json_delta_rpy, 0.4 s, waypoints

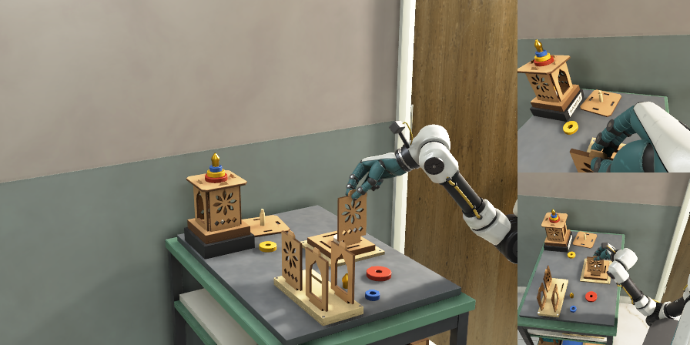R 519 -301 184, 64 21 -74, 34 -94 3, 1, tips 15 40 124, 23 55 126, 7 55 125, -10 38 59, -21 39 53. Base. Camera 919 1224 748, -10 -95 -31, -99 12 -2

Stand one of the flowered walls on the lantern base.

{"arm": {"position": {"x": 0.6, "y": 0.6, "z": -2.5}, "rotation": {"roll": -0.3, "pitch": -0.2, "yaw": 0.2}, "grip": 0.00, "thumb": {"thumb_x": 2.8, "thumb_y": 20.0, "thumb_z": -8.0}, "index": {"index_x": -1.5, "index_y": -9.5, "index_z": -3.5}, "middle": {"middle_x": -0.9, "middle_y": -9.7, "middle_z": -4.8}, "ring": {"ring_x": -0.2, "ring_y": -0.1, "ring_z": -0.2}, "little": {"little_x": 0.6, "little_y": 0.1, "little_z": 0.2}}, "base": {"forward": 0.0, "left": -0.2, "turn_left": 0.0}}
